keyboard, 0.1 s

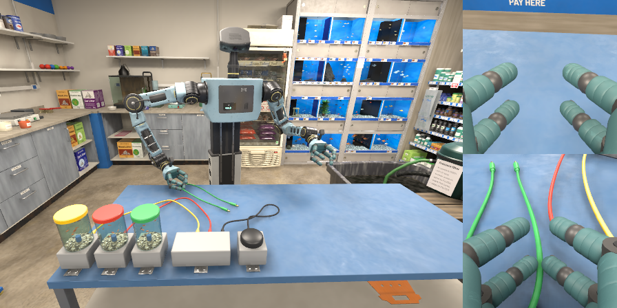R -230 510 913, 66 33 -67, -71 0 -70, 15, tips 19 -15 131, 19 15 131, -19 9 129, -19 -10 129. L 439 367 906, 9 32 -94, -100 0 -10, 36, tips 19 26 131, 19 -26 131, -19 -26 131, -19 26 131. Base. Camera 1411, 0 35 94, 100 -1 0

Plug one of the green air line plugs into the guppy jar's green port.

R> x1
